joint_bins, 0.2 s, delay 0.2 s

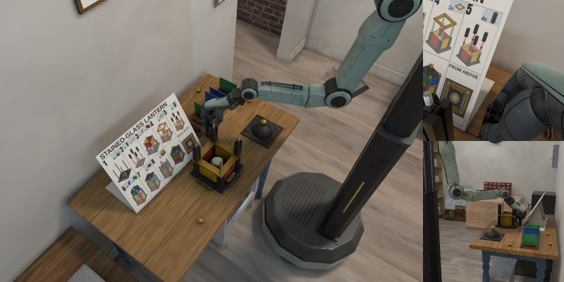R joints -28 3 91 1 -51 34, 552 298 110, -1 39 -92, 100 3 0, 8, tips 19 37 148, 21 75 149, 8 53 77, -14 51 67. Torso joints 822. Base. Camera -16 1113 1285, 34 -51 -79, -82 -57 1

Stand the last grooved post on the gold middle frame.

124 133 151 123 99 134 0 128 128 128 128 128 128 128 128 128 128 128 128 128 128 128 128
